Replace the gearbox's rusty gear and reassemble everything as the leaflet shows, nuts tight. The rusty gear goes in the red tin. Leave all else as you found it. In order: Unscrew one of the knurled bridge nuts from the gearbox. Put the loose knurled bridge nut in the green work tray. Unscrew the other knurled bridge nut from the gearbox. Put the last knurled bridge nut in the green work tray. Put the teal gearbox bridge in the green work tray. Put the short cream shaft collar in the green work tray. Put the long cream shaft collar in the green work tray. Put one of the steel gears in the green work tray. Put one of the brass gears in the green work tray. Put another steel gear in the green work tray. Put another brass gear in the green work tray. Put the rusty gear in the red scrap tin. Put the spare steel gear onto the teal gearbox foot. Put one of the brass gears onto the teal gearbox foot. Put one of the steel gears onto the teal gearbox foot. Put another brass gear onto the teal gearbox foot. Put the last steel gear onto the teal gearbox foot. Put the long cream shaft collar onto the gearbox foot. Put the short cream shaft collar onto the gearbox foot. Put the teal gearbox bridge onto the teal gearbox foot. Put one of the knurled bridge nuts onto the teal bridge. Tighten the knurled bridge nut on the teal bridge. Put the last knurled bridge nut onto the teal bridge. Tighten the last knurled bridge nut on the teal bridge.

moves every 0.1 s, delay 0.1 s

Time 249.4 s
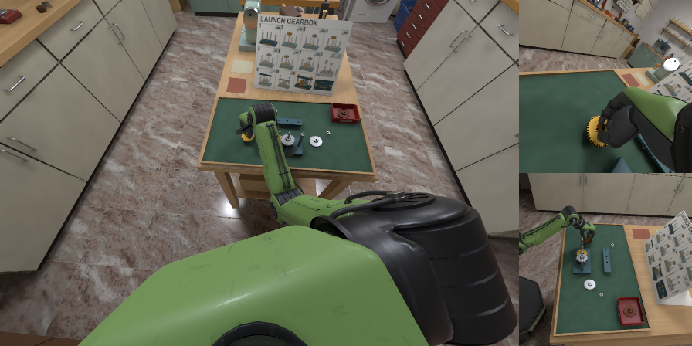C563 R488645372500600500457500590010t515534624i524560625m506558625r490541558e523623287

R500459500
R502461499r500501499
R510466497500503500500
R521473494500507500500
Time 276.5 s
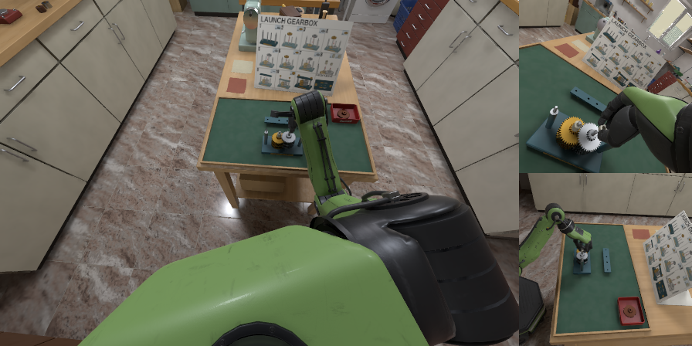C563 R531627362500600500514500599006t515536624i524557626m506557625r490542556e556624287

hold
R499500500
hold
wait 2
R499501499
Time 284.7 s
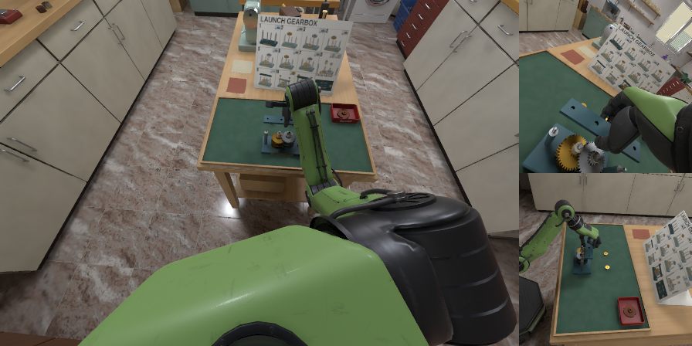C563 R526625371500600500508500600028t516524624i524567626m506567625r490543556e549621294

R496502482500497499500
R496504479500497500500
R497505481500499501500
R498506489
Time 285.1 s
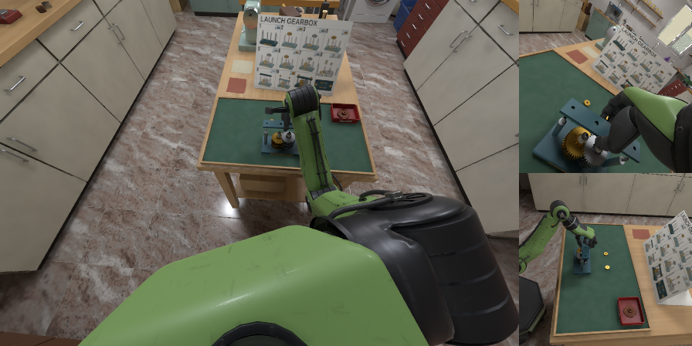C563 R525626366501600500505500600028t516524624i524567626m506567625r490543556e549624290

R499505496
R499505500
R500506500
R500504500
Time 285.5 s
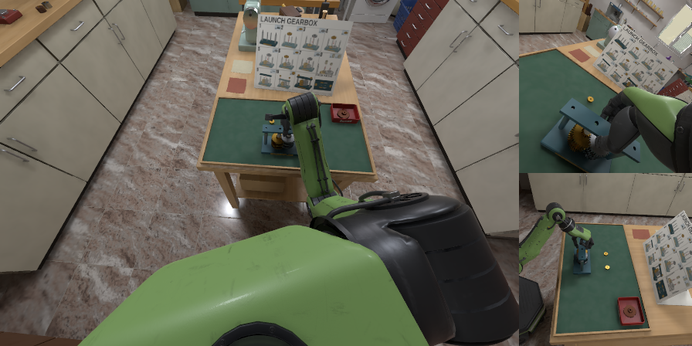C563 R525628363499600500505500600028t516524624i524567626m506567625r490543556e550625286

hold
hold
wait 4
R500502500
R500505500
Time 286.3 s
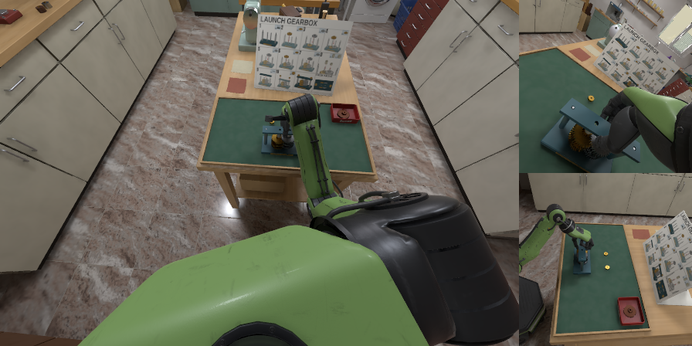C563 R525629363499600500505500600028t516524624i524567626m506567625r490543556e550626286

R500506499500500500500
R499506499t502518495i498490497m500492497
Rt500506499i499496499m500497499
R500501500t500499500i500501500m500501500
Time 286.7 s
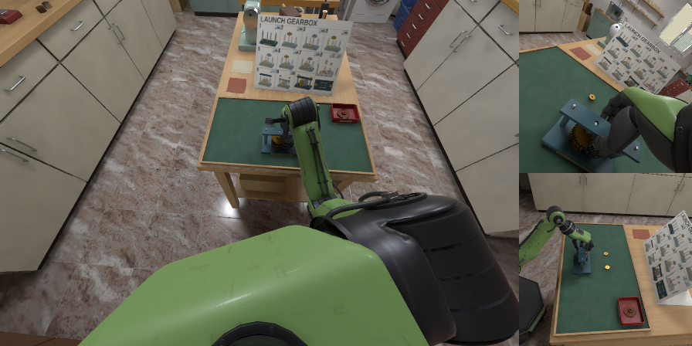C563 R525632363499600500504500600029t516524624i524568626m506567625r490543556e550626284

Rt500498500i501502500m500502500
Rt500497500i500503500m500503500
Rt500497500i500504500m500504500
Rt500493500i500508500m500508500r500498504
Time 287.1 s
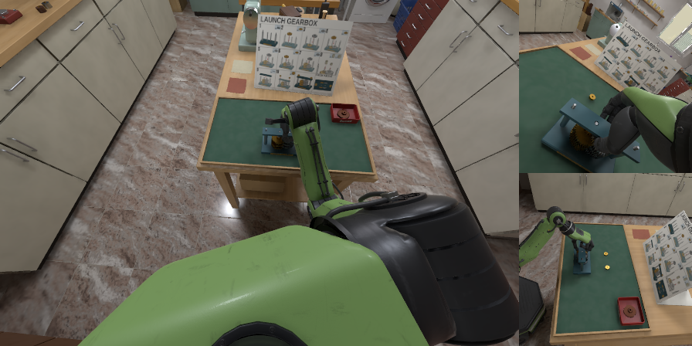C563 R525632363499600500504500600035t515521624i524571626m506571625r490543556e551626284

Rt500495500r500499505
Rt500498500r500499505
R499499500i499501500r500499505
R499491500r500499504
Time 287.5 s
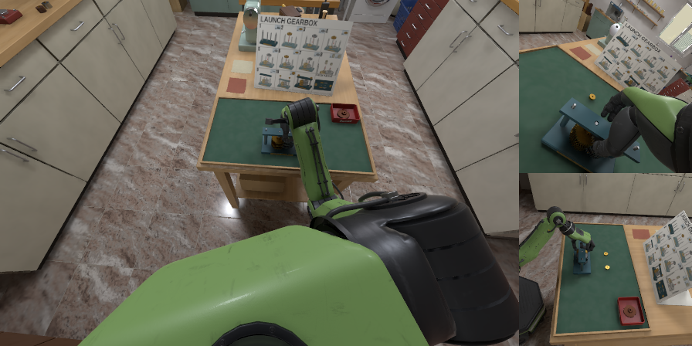C563 R525632363499600500504500600047t515516624i524578626m506578625r490542561e551626284

R499482500500500499500t500497500i500502500m500503500r500499503
R500477500r500499502
R500477500i500502500m500502500
R500485500
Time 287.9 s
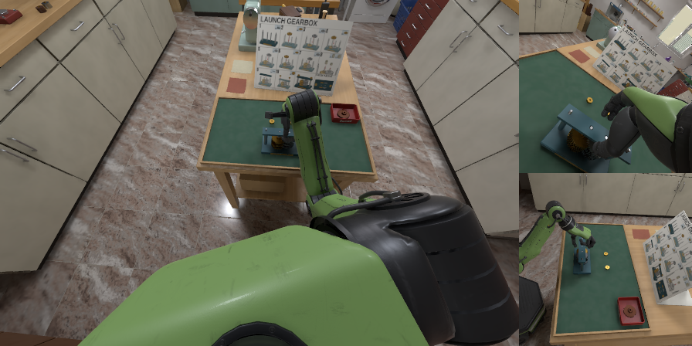C563 R525625363500600500504500600051t515514624i524579626m506580625r490540566e550625288

R500494500
hold
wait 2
Rt500497501i499504501m499495498
Rt500490501i497513501m499482489
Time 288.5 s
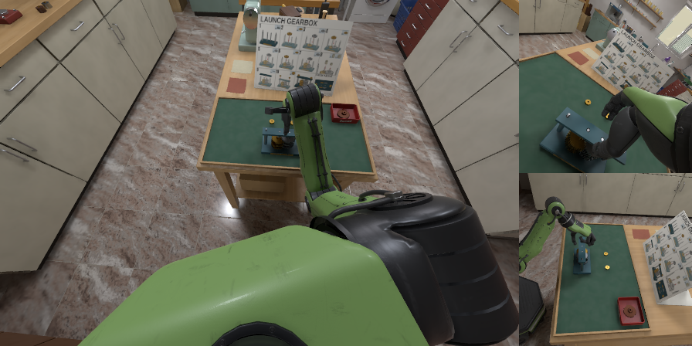C563 R525622363500600500505500600052t515513624i524580626m506580625r490540566e549623290

Rt500482500i494520499m499469472
Rt500480498i494519497m500471459
Rt500485497i495512497m501486466
Rt500492498m501495480
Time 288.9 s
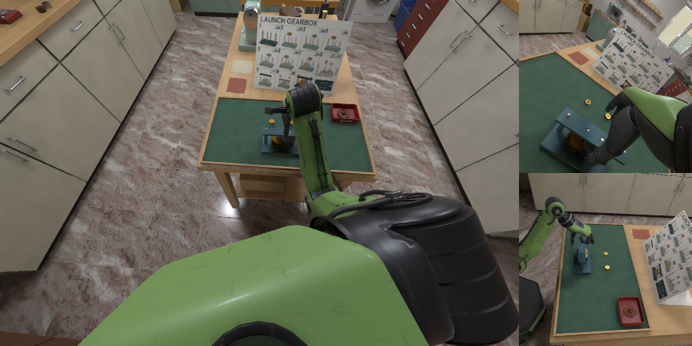C563 R525622363500600500505500600064t515495625i518600625m505548595r490540566e549623290

Rm501499492
hold
Rm500500499
hold
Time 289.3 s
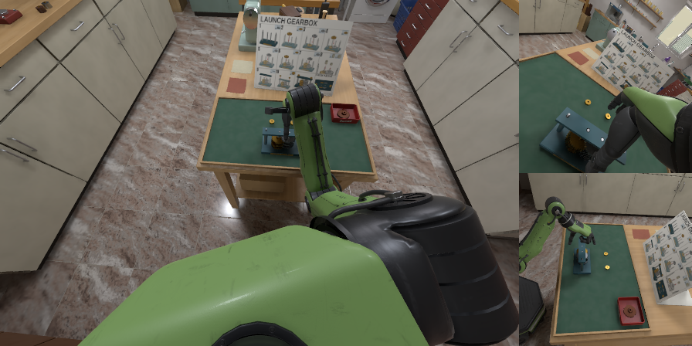C563 R525622363500600500505500600072t515487623i515606624m506544575r490540566e549623290

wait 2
R496500514500499500500t500513502i500486502
R491500530500498500500t500518502i500482502
R486500546500497500500t500515501i500485501
R484501556500495500500t500511500i500488500
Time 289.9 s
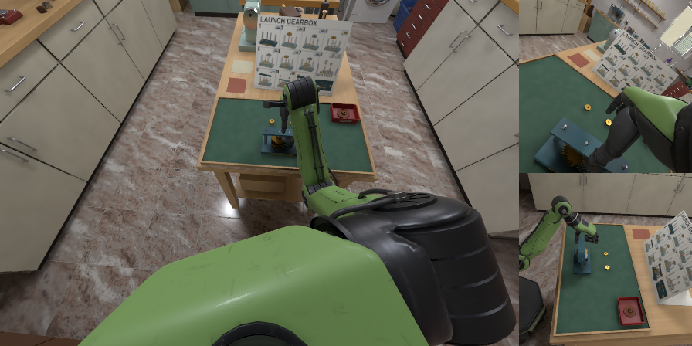C563 R522622371500600500502500600051t515501625i515590626m506544575r490540566e546622294

R483504559500495500500t500512500i500488500
R485510555501495500500t500513500i500488500
R490528537t500511500i500495500
R495544518501498500500t500498500
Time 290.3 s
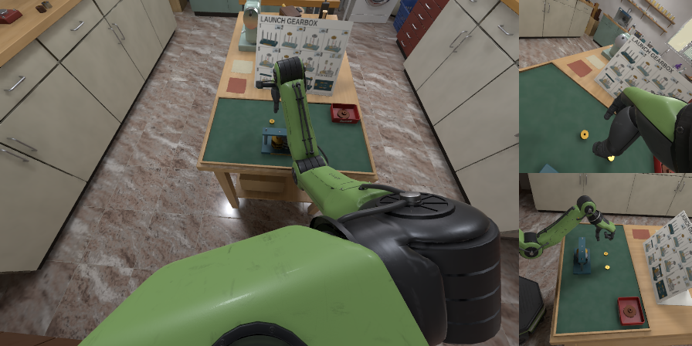C563 R515625394500600499495501600029t515516625i515576626m506544575r490540566e538612308

R499545505t500503499i500492499m500500499r500500499
R500533501501499500500t500502500i500497500r500501500
R500519499t500508499i500494499
R500507499501500500500t501516497i501486497m500500497r500501498
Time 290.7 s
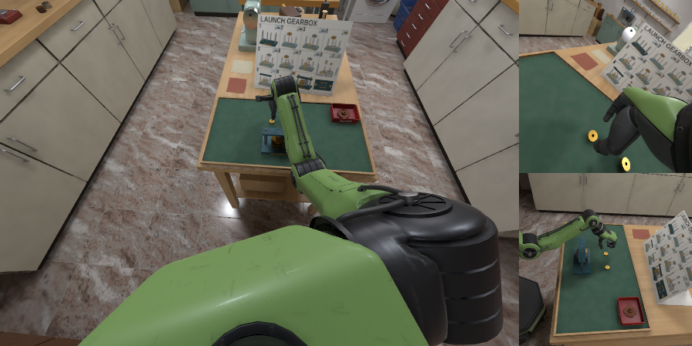C563 R514642397500600499494501600023t515519624i516571625m506544574r490540566e537614306

Rt499500500i500502500m500500501r500499500
Rt499495501i499507501r500499501
Rm500500502
hold
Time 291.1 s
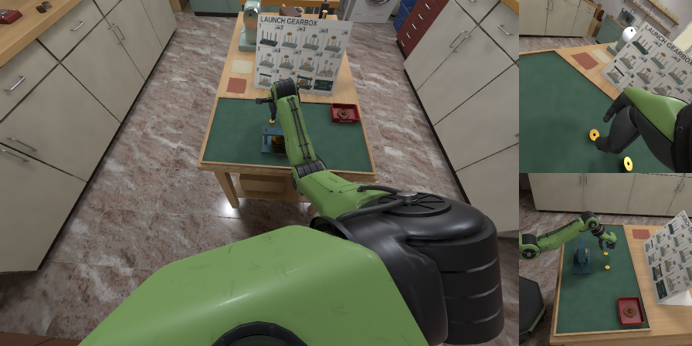C563 R514642396500600500494500600020t515522624i515572625m506544574r490540566e538614305

hold
R501509500t501501500i500499500
R501517501
R501523501
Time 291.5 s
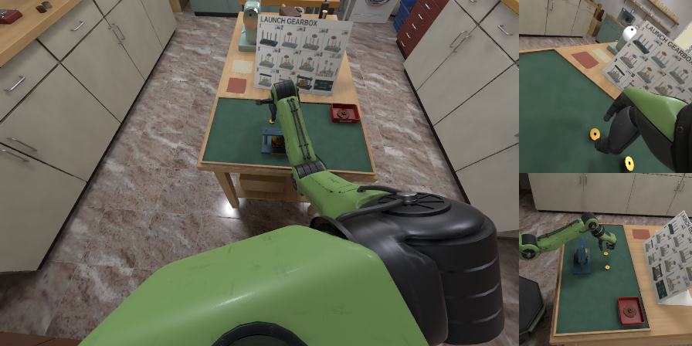C563 R515645396500600500494500600022t515521624i515572625m506544574r490540566e538615305

R500522501500499500500
R500517500
R500510499t500504500i500496500
R500505499t500505500
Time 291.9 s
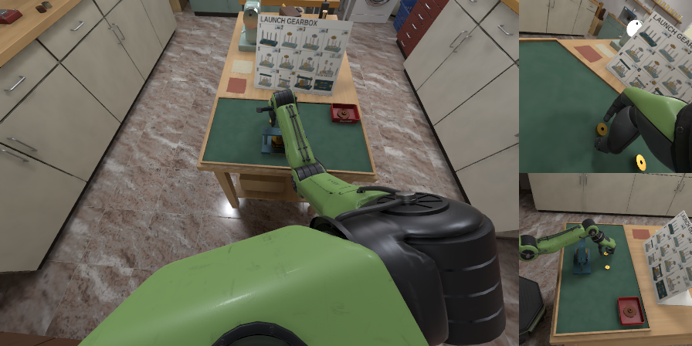C563 R515653397500600500493500600021t515522624i515572625m506544574r490540566e538616303

Ri500496500
Rt500504500i500496500
Rt500504500i500496500
Rt500504500i500495500
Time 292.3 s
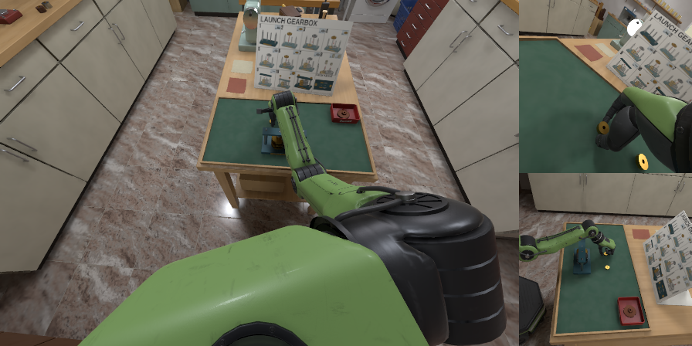C563 R515654397500600500493500600012t515528624i515567625m506544574r490540566e538616303

Rt500504500i500495500
Rt500501499i500498499
Rt500506498i501494498m500500498r500500499
Rt500510497i501491497m500500497r500500497
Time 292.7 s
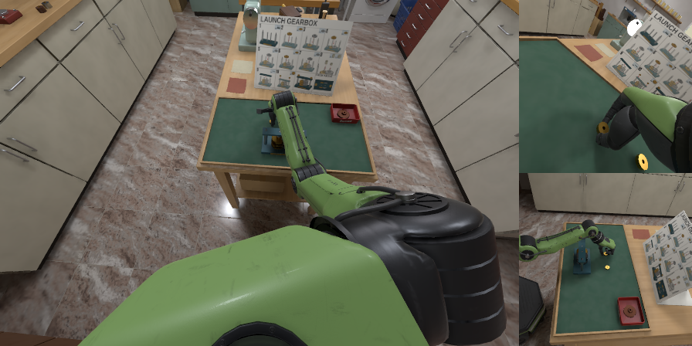C563 R515653397500600500493500600010t515529624i515565625m506544574r490540566e538616303

Rm500500497
R500499500t501509498i501491498m500500497r500500497
R500496500m500500497r500500497
R500491501m500500497r500500497
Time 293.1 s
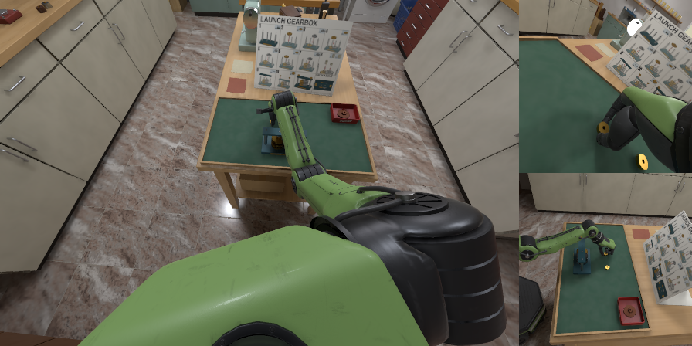C563 R515653397500600500493500600009t515530624i515564625m507544570r490540562e538616303

R500480500m500500497r500500497
R500468500500501500500
R500455500m500500497r500501497
R499447500500501500500
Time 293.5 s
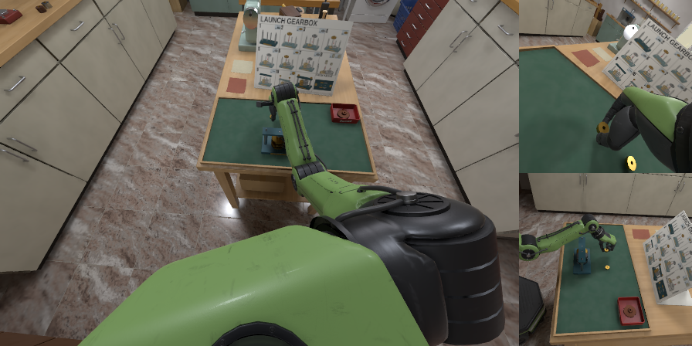C563 R515643397500600500494500600009t515530624i515564625m507544567r490540559e538615304

R498444497500501500500m500500497
R497447491r500501499
R493463472500497500500
R488481453499494500500m500501499r500501499
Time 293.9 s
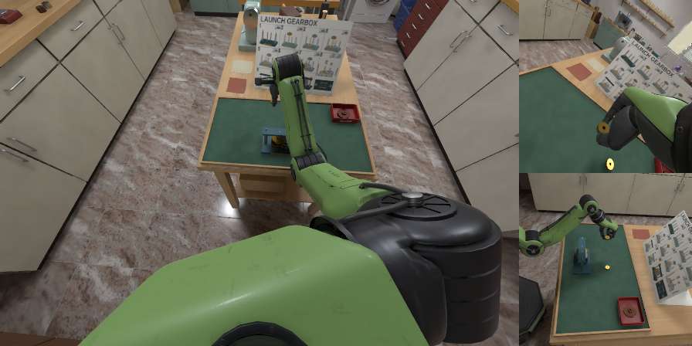C563 R514621394500600501494499600009t515530624i515564625m507544564r490542557e537610310

R484494441499491500500
R484498439499490500500
R487501450499490500500
R490501465499492500500
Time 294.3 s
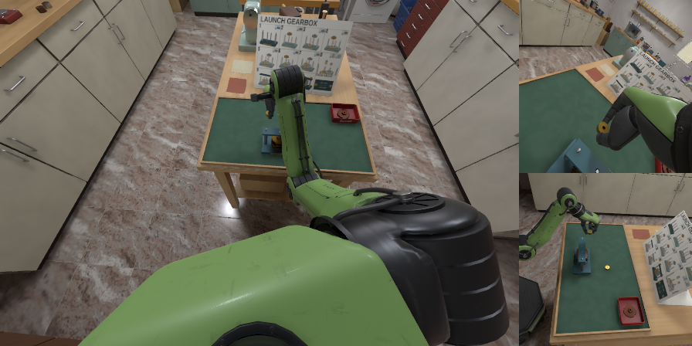C563 R509618370500600501482499598009t515530624i515564625m507545563r490542556e535619299

R494502482
R497502493
hold
hold
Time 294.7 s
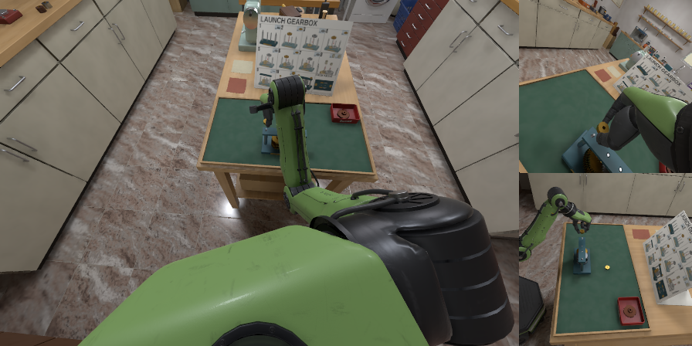C563 R507618363500600500477500597009t515530624i515564625m507545563r490542556e533622293

hold
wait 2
R500512500
R501523500
R501520500
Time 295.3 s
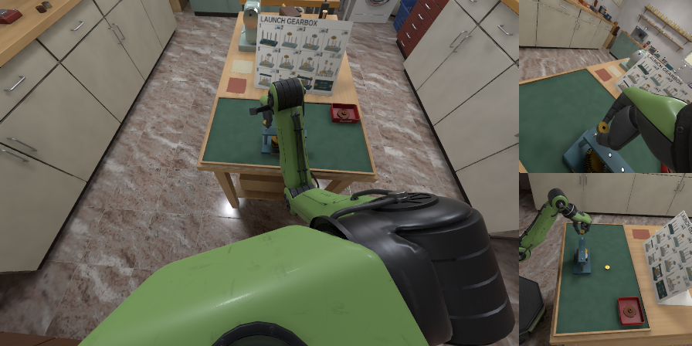C563 R507622363500600500477500597009t515530624i515564625m507545563r490542556e533622292

R501509500
R500505500
R500506500
hold
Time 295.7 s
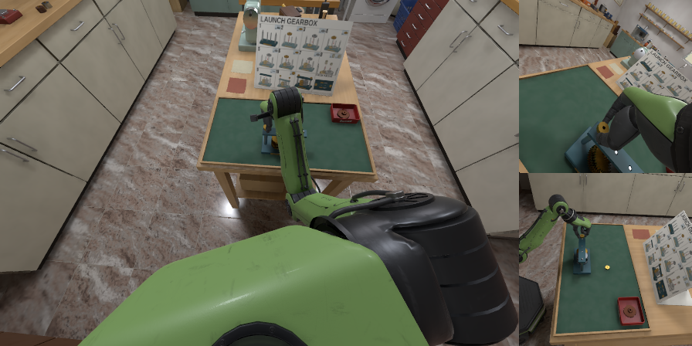C563 R507626363500600500477500597009t515530624i515564625m507545563r490542556e534624288

hold
R500500500
hold
R500500500500502502500t500511497i502489497r500501500
R501501499500515510500t501515496i503485495
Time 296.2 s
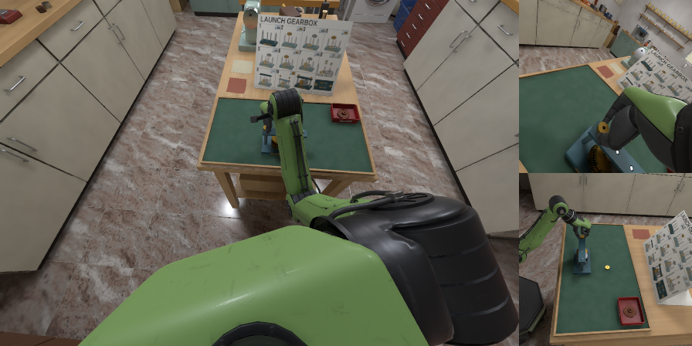C563 R507627363500600500477500597009t515530624i515564625m507545563r490542556e534625288

R503501499500528520500t501516495i503484495
R504502498500535526500t502517495i502483494
R504502498500536528500
R504503497501535529500
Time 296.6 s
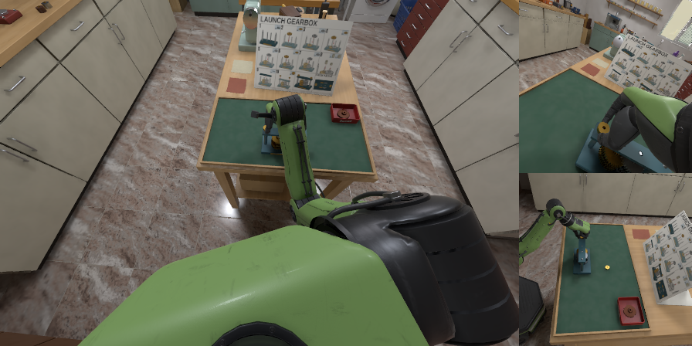C563 R507627363476597504511499599008t513531624i516564625m507545563r490543556e538627284

R504503497501532528500t503512497i502487496
R503502498501520518500t501504499i500496499
R501501499500505504500t500499500i500501500
R497499501499485486500t500498500i500502500
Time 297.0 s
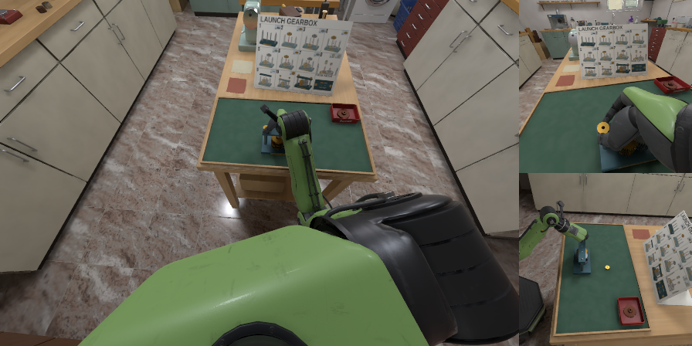C563 R508627363447583521549510587009t513530624i515564625m507545563r490543556e543630276

R495498503499468471500t500497500i500503500
R494497504500459465500t500496500i500503500
R494498502502456465500
R494499500504455467500t501497500m500499504r500499503
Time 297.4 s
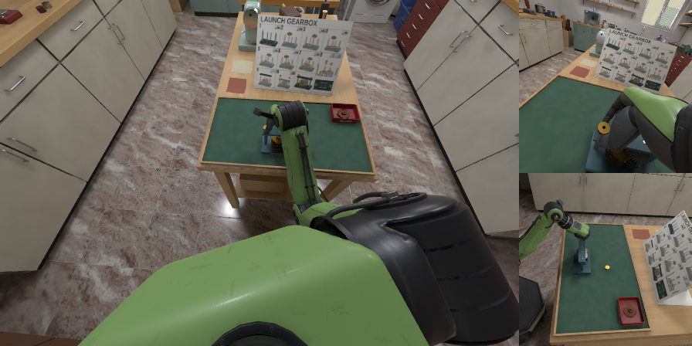C563 R507627363473596505515499599014t513527624i515568625m507545563r490543556e539627283

R495500498507454468500i500501500m500498507r500497506
R495501497509454469500t501499500m500498507r500497507
R495501496512454470500t501504500i500495500m499500507r500499507
R496502495515455470500
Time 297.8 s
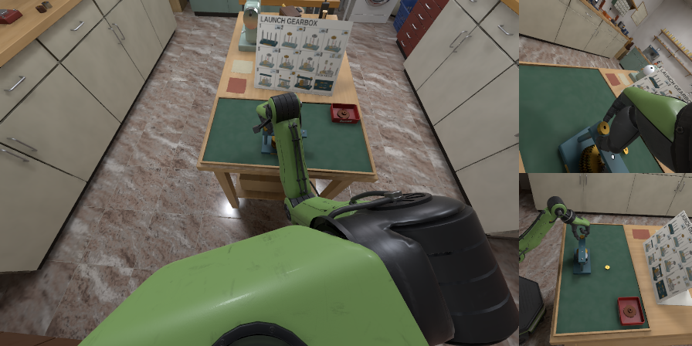C563 R507627363516598512450498586017t514525624i515570625m507543569r490540562e532626285

R497502495516459472500t501504500i500494500
R498501496511475482500
R499500499503494495500t501507498i501491497m500500499r500500499
R501499503493516511500t501514496i502486495m500500497r500500497
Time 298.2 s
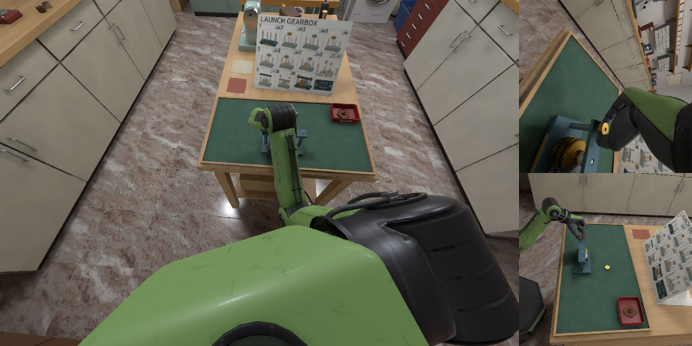C563 R506627363534583545413510548011t515528624i515565626m506543573r490541566e529628278

R502498505486533523500t502516495i503484494
R504497505484543529500m500500497r500500497
R504498504486545530500i502485495m500500497r500500497
R505499503489546531500t502515496m500500497
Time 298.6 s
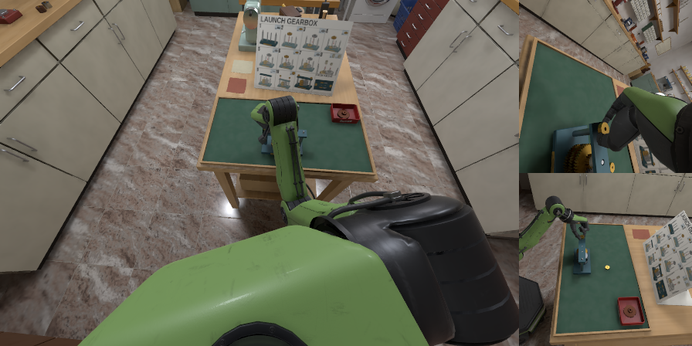C563 R507627363523595519437500577008t515530624i516563625m506543570r490541563e531626284

R505499501492546531500m500500497r500500497
R506500500495545532500
R506501499497545534500m500500497r500501497
R506502497499544536500
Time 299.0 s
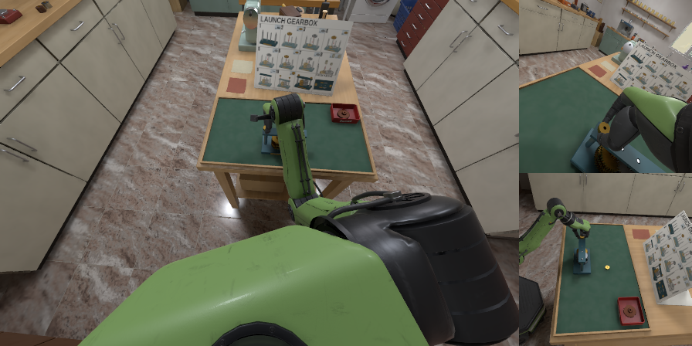C563 R507627363484599503499497600008t514531624i515563625m506544567r490541559e537626284

R506502497501540535500t502511497i502488497
R504501497501524522500t501504499i501496499m500500501r500499501
R501500499500506506500t500499500i500501500m500500502
R498499501499485486500t500498500i499502500
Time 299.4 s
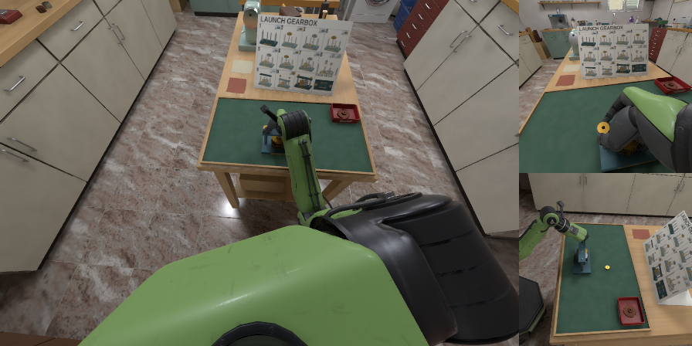C563 R508627363448583520549510587009t514530624i516564625m506544565r490541557e543630276

R496498503499468471500t500497500i499503500
R494497503500459465500t500497500i500502500
R494498502502456466500t500497500m500500501r500500501
R494499500504455467500t501497500i500501500m500500502r500500504
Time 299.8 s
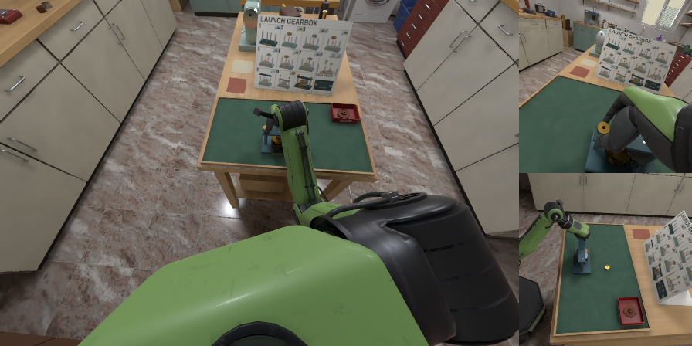C563 R507627363473596505515499599014t514527624i515568625m506544566r490541558e539627283

R494500498507454468500i500501500m500500502r500500505
R495501497509454469500i500501500m500500502r500500505
R495501496512455470500t500503500i500496500m500500506r500500504
R496502495515455470500
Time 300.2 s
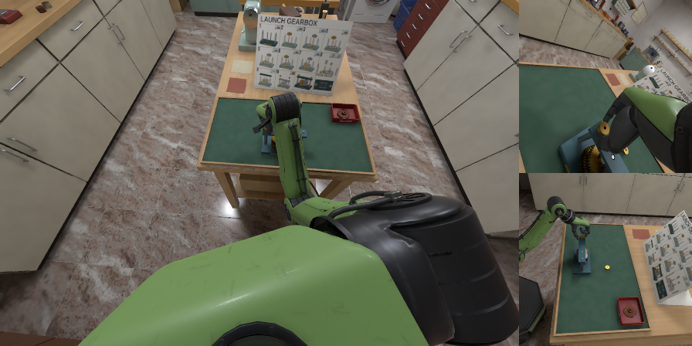C563 R507627363515598512450498586017t515524624i515569625m506543569r490540563e532626285

R497502495516459472500t500504501i500495500
R499501497511474482500t500503501
R500501499503493495500t500499500
R501499502493516511500t501506498i501492498m500500499r500500499
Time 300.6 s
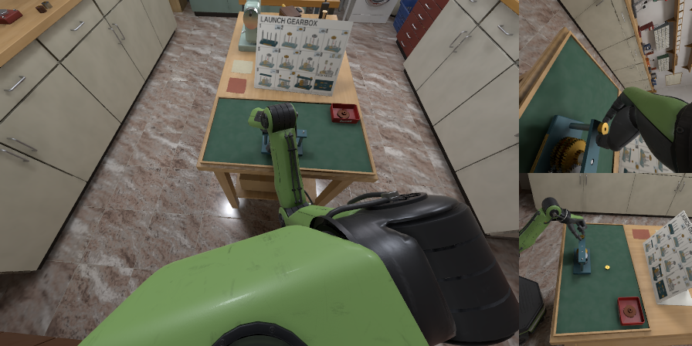C563 R507627363534582545413510549011t515528625i515565626m506543574r490540566e529628278

R502498504486533523500t501512496i502486496m500500497r500500497
R503498505484543529500t502515495i503483494
R504498504486545530500m500500497r500500497
R505498503489546531500t502515496i502483495m500500497r500500497
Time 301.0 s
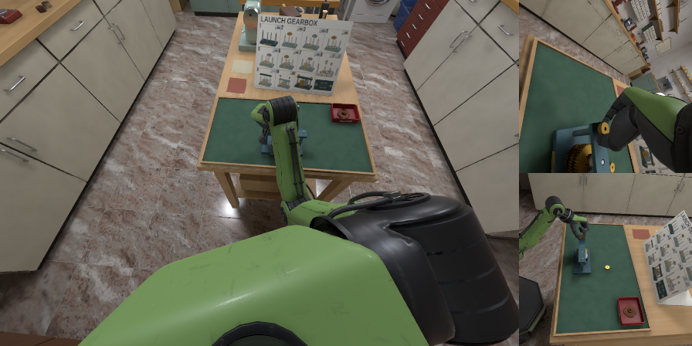C563 R507628363523596519437500578008t514530623i516563625m506543571r490540563e531626284

R506499501492546531500t503515496m500500497
R506500500495546532500m500500497r500500497
R506501499497545533500
R506502497499544535500t503513497i502485495m500500497r500501497
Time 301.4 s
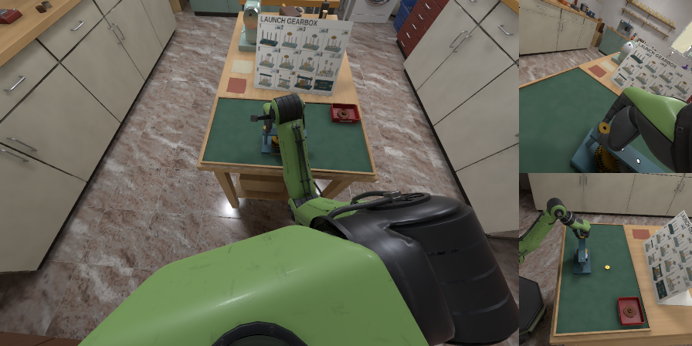C563 R507627363483599503500497600008t514530624i515563626m507544568r490540560e537626284

R506502496501539534500t503509498i502489497
R504501497501525523500t501503499i501496499m500500501r500500501
Rt500499500i500501500
Rt499498500i499502500
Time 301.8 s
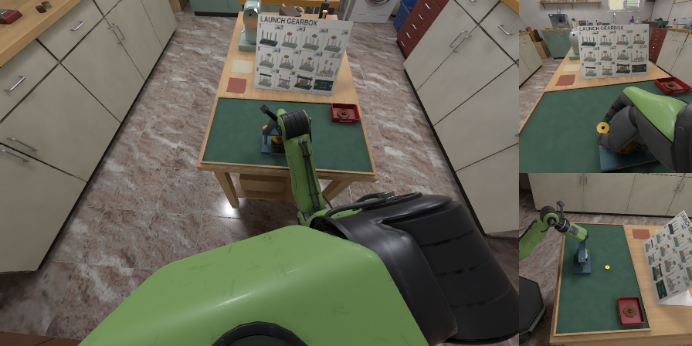C563 R508627363448583520549510587009t514530624i516564626m507544565r490541558e543630276

Rt500497500i499503500
R500500500t500496500i500503500
Rt501497500i500504500m500500502r500499503
Rt501498500m500501504r500499505
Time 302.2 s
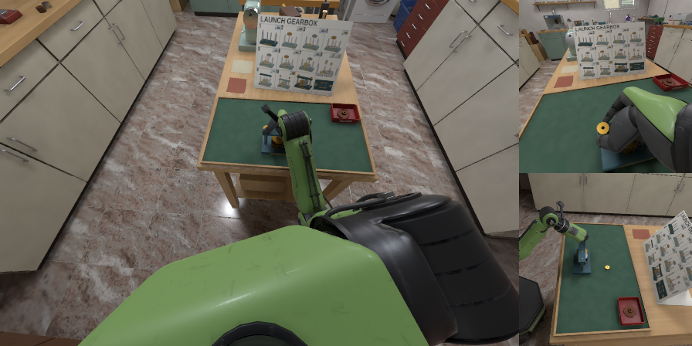C563 R508627363447582521550510586014t514526624i515567626m507544567r490541559e544630276

R499500500500497497500r500500505
R497499501499484485500m500500502
R495498503499468472500m500500502r500500502
R494498504500459466500t500499500
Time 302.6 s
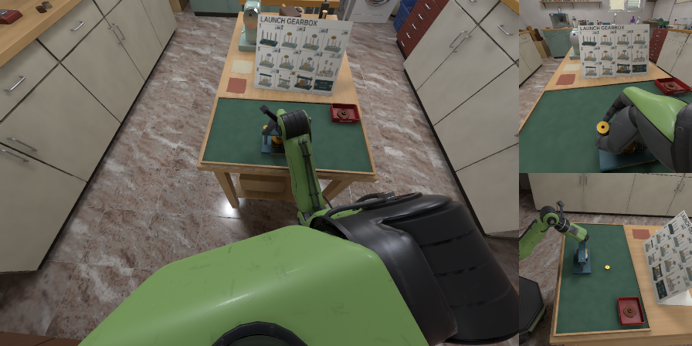C563 R508628363453587516542507590018t515525624i515570626m507544571r490540565e542629278

R494499502502456465500m499500502
R495499499505455467500
R495499498507454468500m500500502
R495500497509454469500
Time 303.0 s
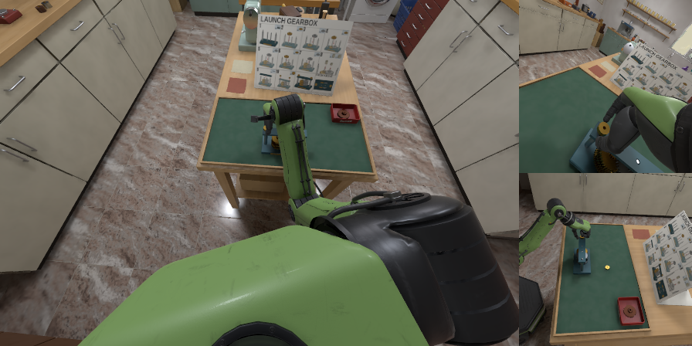C563 R507627363495600503482496598018t515524624i515570626m506544573r490540566e536626285

R495501496512454470500t500503500i500494499m500500501
R496502495515455470500t500504501i500493500
R497503495516459472500i500494500
R498502497511474482500t500504500i500499500
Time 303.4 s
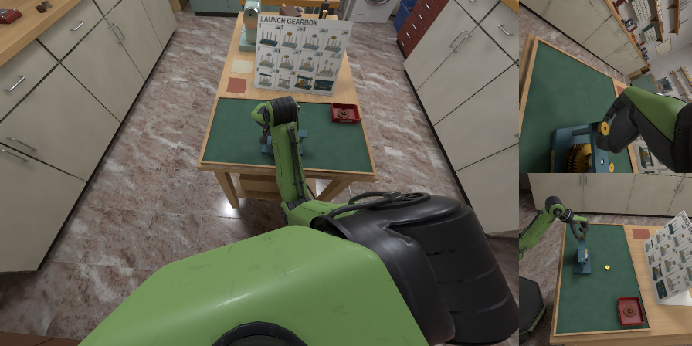C563 R507628363529591530424503565014t515526624i515566626m506544574r490540566e530627282

R499501499503493495500i501495499
R501499502493516511500i500498500
R502498504486534523500t501505499i501493499
R503497505484543529500t502511497i502487496m500500497r500501498
